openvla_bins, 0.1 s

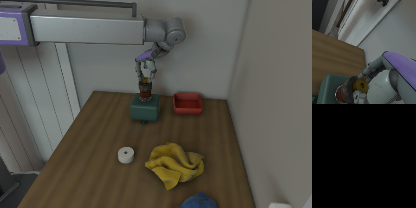R -42 -99 882, 0 82 57, -82 -33 47, 23, tips 16 28 121, 24 66 123, 6 67 123, -8 29 64, -17 31 57. Camera 1353, 1 -82 -57

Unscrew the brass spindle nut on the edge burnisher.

128 128 128 127 130 130 24 128 127 129 128 129 128 128 128 128 128 128 128 128 128 128
